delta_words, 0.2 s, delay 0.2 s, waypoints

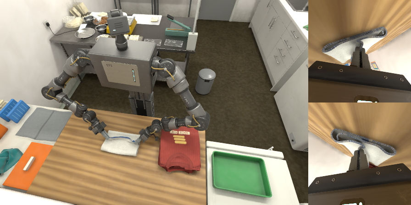R -386 1103 516, 58 61 -54, 15 57 81, 4. L -168 1103 477, -74 61 -30, -15 -57 -81, 3. Base. Camera 1143, -2 79 61, 100 3 0

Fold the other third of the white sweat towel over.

R right 5 up 5 away 15 tipleft 1 close 1 L right 5 up 5 away 15 tipaway 0 close 1 B500500500
